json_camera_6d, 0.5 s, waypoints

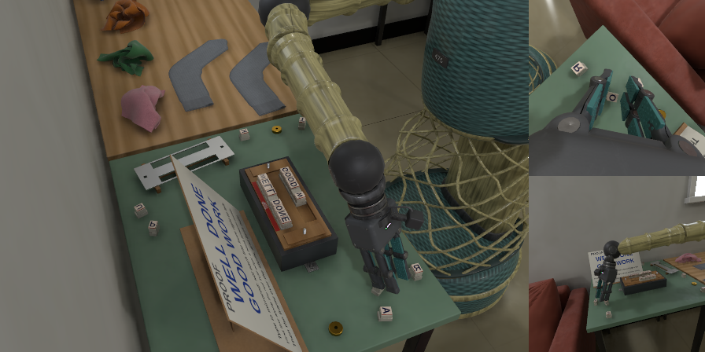R 225 178 891, 34 84 43, -65 54 -53, 26. Camera 822, -2 -71 -70
{"arm": {"position": [0.225, 0.178, 0.891], "rotation": [0.678, 0.099, -0.728, -0.651, 0.541, -0.533], "gripper": 0.026}}

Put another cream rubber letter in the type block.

{"arm": {"position": [0.225, 0.194, 0.907], "rotation": [0.675, 0.101, -0.731, -0.651, 0.546, -0.526], "gripper": 0.026}}
